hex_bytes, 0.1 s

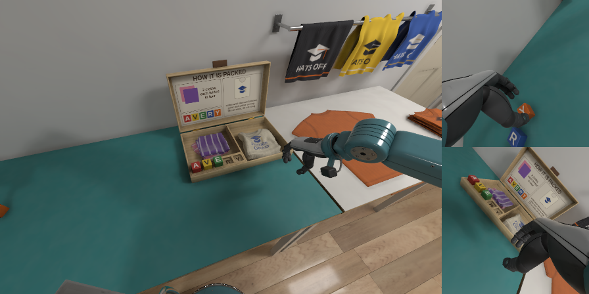R 232 426 322, 0 100 1, -47 -1 89, 37, tips 15 21 124, 21 73 125, 4 73 125. L -703 465 211, 1 100 0, 7 0 -100, 47, tips 15 -16 124, 22 -78 125, 4 -78 125. Base. Head 10 47. Camera 1327, 0 73 69, 100 0 0

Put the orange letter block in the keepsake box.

76978F8117FC8067E39D58008008008008008008008008007E47F783F800800800822800800800800800800800800800800800800800800
